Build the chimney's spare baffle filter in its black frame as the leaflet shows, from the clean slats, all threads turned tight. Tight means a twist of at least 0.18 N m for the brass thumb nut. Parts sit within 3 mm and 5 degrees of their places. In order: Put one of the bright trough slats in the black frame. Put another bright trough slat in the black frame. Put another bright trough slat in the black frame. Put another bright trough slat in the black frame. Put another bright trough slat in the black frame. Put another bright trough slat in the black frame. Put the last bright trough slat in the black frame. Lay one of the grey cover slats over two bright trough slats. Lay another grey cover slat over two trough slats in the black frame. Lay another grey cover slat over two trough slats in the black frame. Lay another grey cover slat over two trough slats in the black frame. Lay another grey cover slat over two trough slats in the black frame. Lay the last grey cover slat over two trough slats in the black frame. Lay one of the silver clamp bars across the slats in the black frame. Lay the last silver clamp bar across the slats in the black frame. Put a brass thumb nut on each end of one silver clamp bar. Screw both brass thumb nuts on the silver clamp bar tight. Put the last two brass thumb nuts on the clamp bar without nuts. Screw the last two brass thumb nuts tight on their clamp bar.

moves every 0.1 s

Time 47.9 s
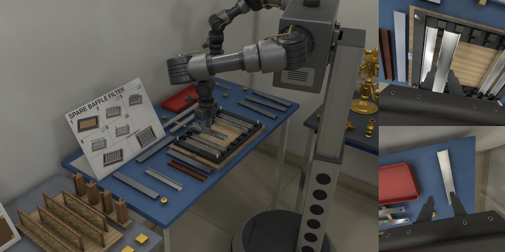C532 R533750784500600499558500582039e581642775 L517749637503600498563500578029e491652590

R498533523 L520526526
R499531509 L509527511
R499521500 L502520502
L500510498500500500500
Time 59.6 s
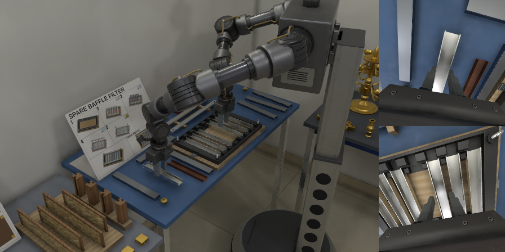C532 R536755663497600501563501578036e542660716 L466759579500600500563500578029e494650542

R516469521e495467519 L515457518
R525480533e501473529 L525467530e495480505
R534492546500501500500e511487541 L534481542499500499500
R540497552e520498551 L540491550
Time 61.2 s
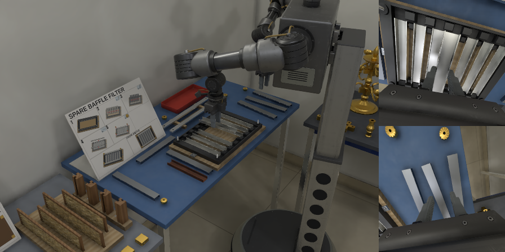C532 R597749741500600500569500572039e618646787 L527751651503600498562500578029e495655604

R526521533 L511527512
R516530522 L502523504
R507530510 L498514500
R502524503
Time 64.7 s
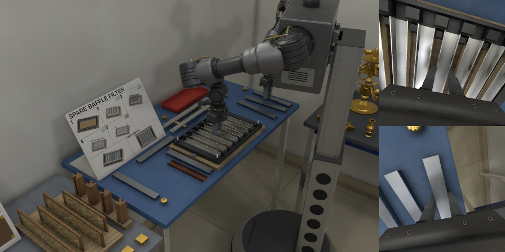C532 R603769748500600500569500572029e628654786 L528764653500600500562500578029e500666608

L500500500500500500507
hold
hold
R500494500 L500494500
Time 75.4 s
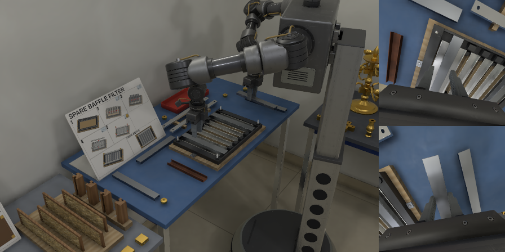C532 R575751715499600499571501571029e583657772 L503749630500600500545500589039e489652580

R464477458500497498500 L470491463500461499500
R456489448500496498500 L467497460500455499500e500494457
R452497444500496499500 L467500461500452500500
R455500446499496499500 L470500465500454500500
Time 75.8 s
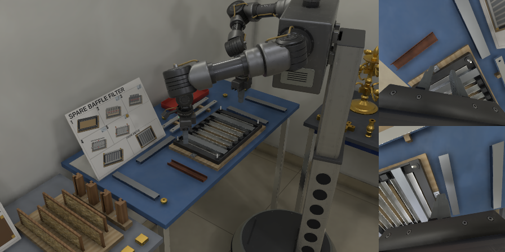C532 R558747695502600499567499574000e560654754 L490747615500600500485500599039e489650563

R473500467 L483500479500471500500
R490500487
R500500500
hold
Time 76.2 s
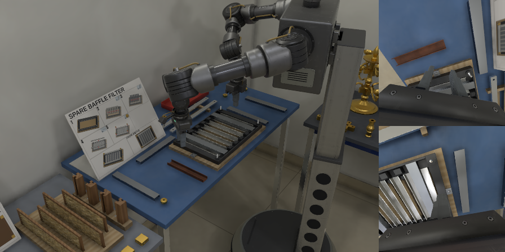C532 R553747689502600499566500575000e553654746 L487747611500600500468500595039e490650557

hold
hold
R506500507
R513501517501500501538
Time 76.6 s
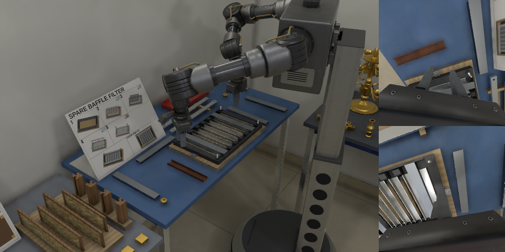C532 R554747691502600499566499575000e554654747 L487748611500600500468500595039e490650558

R521505529
R525511535501500502500
R522523530
R515531520
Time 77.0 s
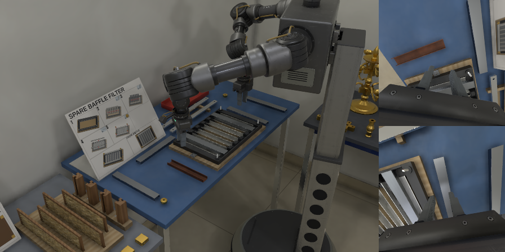C532 R563754703500600500566500575038e564658758 L488747612500600500468500595039e490650558

R506531509
R502524503
R500514500
R500505500
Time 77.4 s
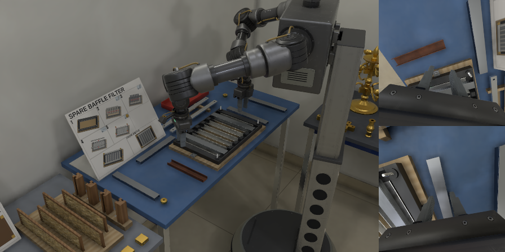C532 R564762704500600500566500575038e569665759 L487748611500600500468500595039e490650557

hold
hold
hold
hold
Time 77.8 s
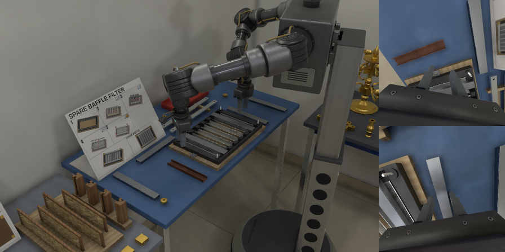C532 R564762704500600500566500575038e569665759 L487747611500600500468500595039e490650558

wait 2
R500499499
hold
R500500499
hold
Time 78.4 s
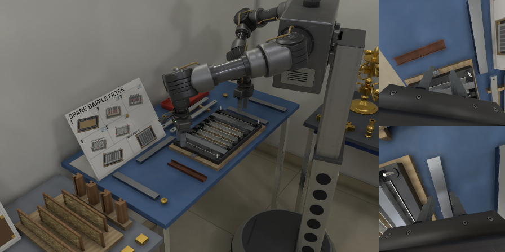C532 R564762704500600500566500575038e569665759 L487747611500600500468500595039e490650558

hold
R500506501
R500512501
R500517501e502508497
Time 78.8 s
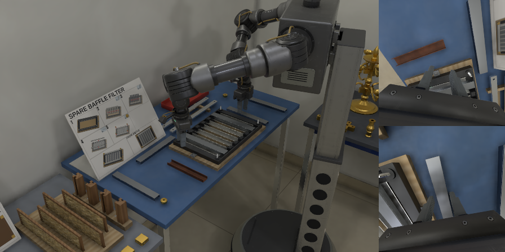C532 R564765704500600500566500575038e570666759 L487747611500600500468500595039e490650558

R500516500e502508497
R500511499
R501506500
hold
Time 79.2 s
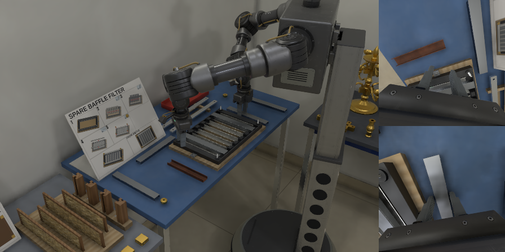C532 R564769704500600500566500575038e571669758 L487747611500600500468500595039e490650558

R500501501
R500500500
R500500500500500500462
hold
hold
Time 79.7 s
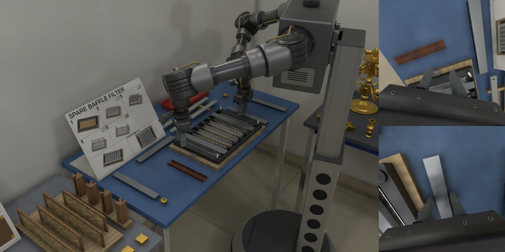C532 R564769704500600500566500575035e571669758 L487748611500600500468500595039e490650558

hold
hold
hold
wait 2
R500489500 L493500492500493500500
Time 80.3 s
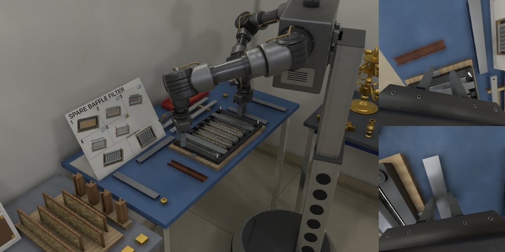C532 R564769704500600500566500575029e571669758 L487747611500600500468500595039e490650558

R500477499 L485500482500485500500
R497462496 L477500471500472500500
R494455491 L472500465500463500500
R485457480500499500500 L470500463500455500500
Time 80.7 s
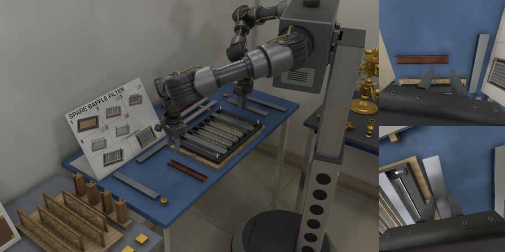C532 R562754702500600500566501575029e567661759 L478747600500600500432500574039e491650550

R476468469500498499500e463476471 L471500465500453500500
R467482458500498498500e459485457 L473500468500452500500
R460492451499498498500e462492451 L473500469500452500500
R458499446499498498500 L474501469500452500500
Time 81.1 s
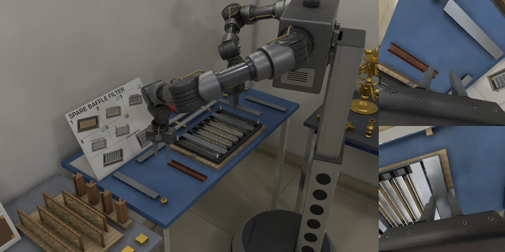C532 R551748688502600499564500577029e552655744 L468747589500600500403500525039e494651541

R460503448499498499500 L475500469500452500500
R467511457499498500500 L474499468500452500500
R476519469 L473500466499452500500e503500494
R487523483 L471504465499453500500
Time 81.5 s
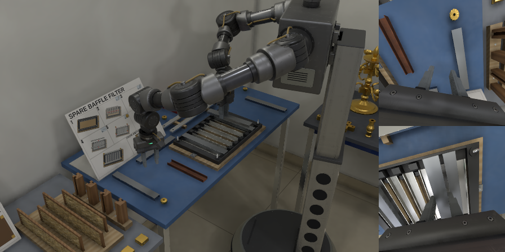C532 R537753670503600499562499578029e544658726 L456748574501600500412501452039e496652538

R495522494 L470509466499457501500
R499515501 L476521471500468501500
L483530480500482501500
L491532489500492500500
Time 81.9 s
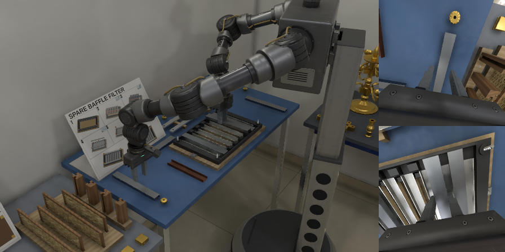C532 R536758669502600498562500578029e544662724 L447757564500600501437501422039e496657541

L497526497
L500514500
L501505501
L500500501
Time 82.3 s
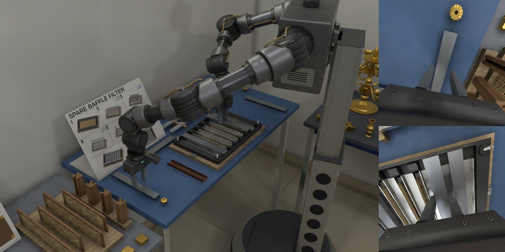C532 R536758669502600498562500578029e544662724 L447762563500600500438500421039e496661545

hold
hold
R501505500 L500506500
R501509500 L501513500
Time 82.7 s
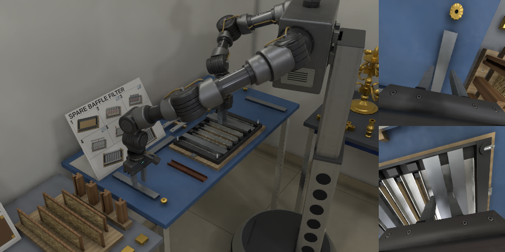C532 R536759669503600498562500578029e545662724 L447763563500600500438500422039e496662546

R501511500 L501517500
R500508500 L501515500
R498505501 L500511500
R497502502 L500507500
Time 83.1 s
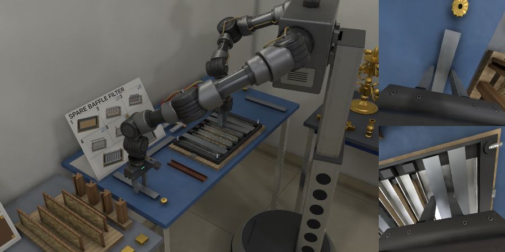C532 R536762669503600498562500578029e545664724 L447769563500600500438500422039e496666550

R498503502501500502500
R500504500502500503500
hold
hold
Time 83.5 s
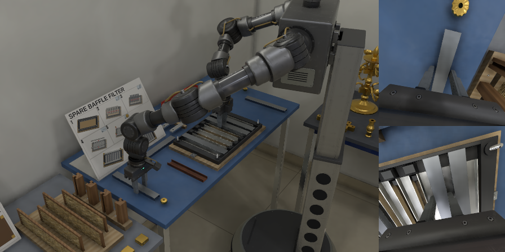C532 R535763670500600500562500578029e545665723 L447769563500600500438500422039e496666551

hold
L500500500500500500462
hold
hold
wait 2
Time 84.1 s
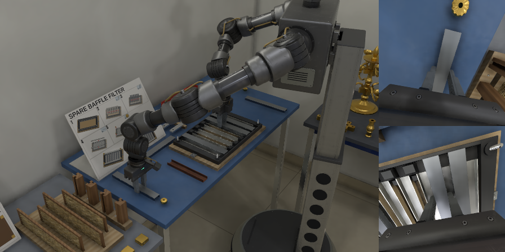C532 R535763670500600500562500578029e545665723 L447769563500600500438500422030e496666551

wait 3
R501500500500500500510
R501500500500500500506
hold
R500500500
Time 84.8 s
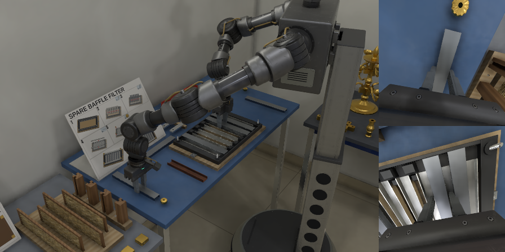C532 R536763670500600500562500578035e545665723 L447769563500600500438500422030e496666551

R500495500 L500493500
R500484500 L500483500
R502472502500500500503 L502468502500502500500
R506464506e494473511 L506456505500505500500
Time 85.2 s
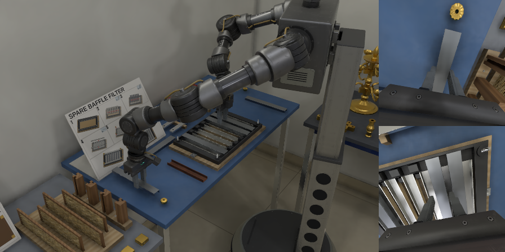C532 R536755670500600500562500578038e544662724 L447761564500600500436500423030e496662546

R513467516e498473519 L513453515500512500500e501469472
R524478528e502472527 L522461527500523500500e500472480
R534490540e511482537 L531476538500535500500e500483489
R541497548e520491546 L536488544500543500500e499493498
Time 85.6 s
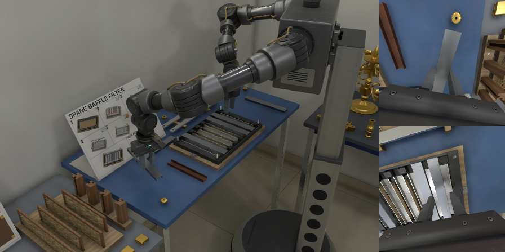C532 R546747682500600500562500578038e545652734 L456748574499600500414499450030e496652537

R544500552e529498552 L538496545500547500500e497498506
R547500553e538504555 L537499544501549499500e495498512
R547500553500499500500e546505557 L535500541501550499500
R546500552e552504555 L532500538501549499500
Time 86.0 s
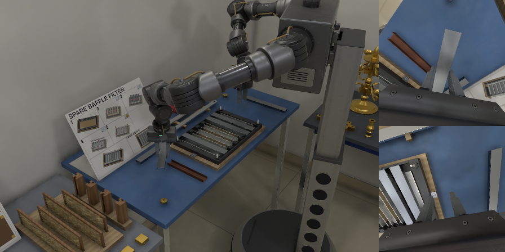C532 R564747702499600500562501579038e560652755 L471748591500600501401500515030e495651541

R546501553e559500554 L531500537501549500500
R546501553 L531500536501548500500
R545503552 L531500537500549500500
R543506549 L532500537500549499500
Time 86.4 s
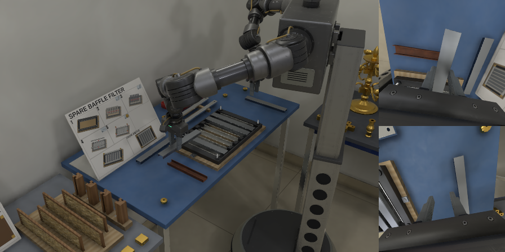C532 R582748723500600500562500579038e587652776 L483748606501600501432500574030e492652550

R536515540 L531499537500549499500
R525527529 L531499537501549499500e493497537
R514532516 L532500537500548499500
R505529507 L534501539500548499500
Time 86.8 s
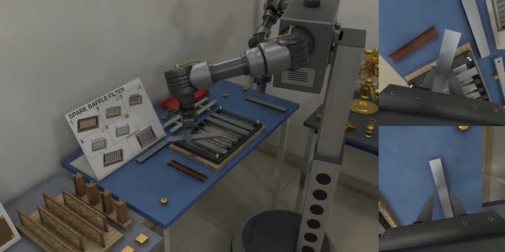C532 R592758733500600500562500579038e610654784 L496748620502600500493500600030e489651564

R500520502 L536501543500548499500
R499509500 L539501546500548499500
L537507544500542499500
L532515537500532499500
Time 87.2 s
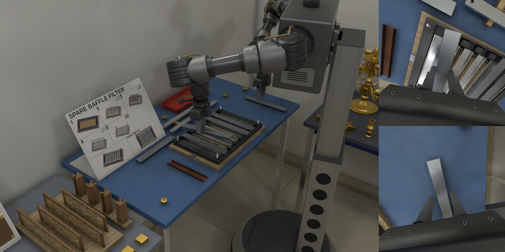C532 R592762734500600500562500579038e611657783 L511750638503600498552500585030e490653586

L521522524500520500500
L510524511
L502520502
L500510499
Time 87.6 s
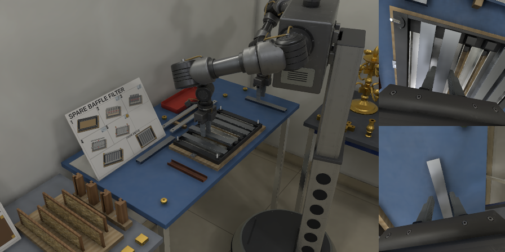C532 R591762733500600500562500579038e611657783 L515758642502600498562500578030e494659594

hold
L501499500500500500500
hold
R501501500 L500500500
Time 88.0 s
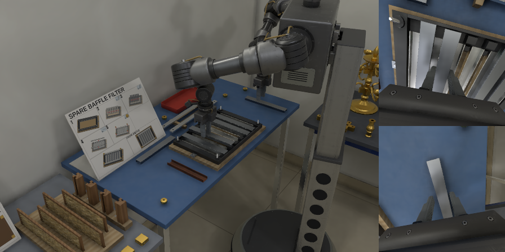C532 R592762733500600500562500579038e611657783 L515758642502600498562500578030e494660594

R501507499 L499504500
R502512498500499499500e495506497 L499509500
R501515499 L500510500
R500515500 L500508500
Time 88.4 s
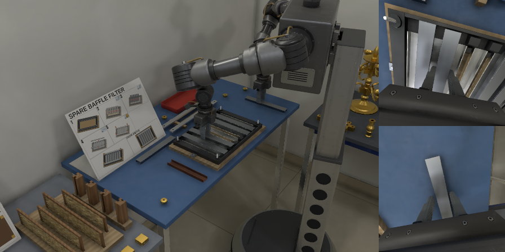C532 R592767733501600500561500579038e609659782 L514761642503600498562500578030e494661594

R501512500 L499505501
R501507499 L498502502
L498502502502500502500
L500504500503501503500
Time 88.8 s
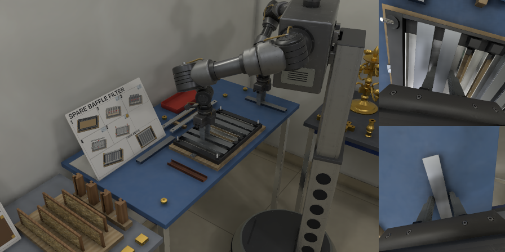C532 R592769733501600500561500579038e609661781 L514762643501600499562500578030e495662595

hold
hold
L500500500500500500500
R500500501500500500462
